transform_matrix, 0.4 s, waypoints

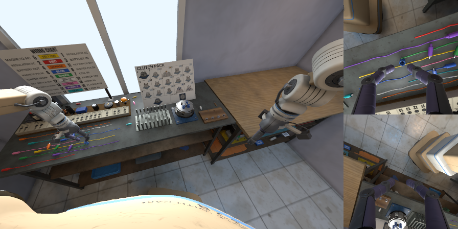R 360 -279 1030, -1 0 -100, -71 71 0, 24, tips 0 -21 146, 0 20 147. L 332 553 860, -1 -1 -100, -14 99 -1, 28, tips 0 22 146, 0 -22 146. Base. Head 8 49. Camera 94 13 1438, 64 9 -76, 14 -99 0
right matrix: -0.709 -0.706 -0.005 0.360 -0.706 0.709 -0.002 -0.279 0.005 0.002 -1.000 1.030; gripper: 0.024; thumb: 0.000 -0.021 0.146; index: 0.000 0.020 0.147
left matrix: -0.991 -0.135 -0.007 0.332 -0.135 0.991 -0.008 0.553 0.008 -0.007 -1.000 0.860; gripper: 0.028; thumb: 0.000 0.022 0.146; index: 0.000 -0.022 0.146
base: 0.000 0.000 0.000
head: 0.139 0.860

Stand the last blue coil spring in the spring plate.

right matrix: -0.709 -0.706 -0.005 0.360 -0.706 0.709 -0.001 -0.280 0.004 0.002 -1.000 1.030
left matrix: -0.991 -0.135 -0.003 0.331 -0.135 0.991 0.000 0.561 0.003 0.000 -1.000 0.856
